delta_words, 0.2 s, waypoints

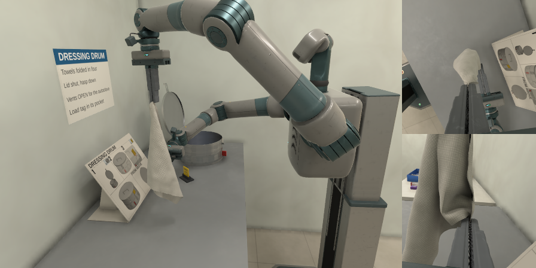R -207 446 924, -33 21 -92, -94 0 33, 3. L -173 147 892, -1 100 0, -92 -1 40, 2. Base. Camera 667, -1 31 95, 100 4 0

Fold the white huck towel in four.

R left 2 away 27 tipaway 6 ccw 1 tipright 1 open 3 L left 7 down 5 near 5 tipaway 1 cw 16 tipleft 2 close 2 B500500500
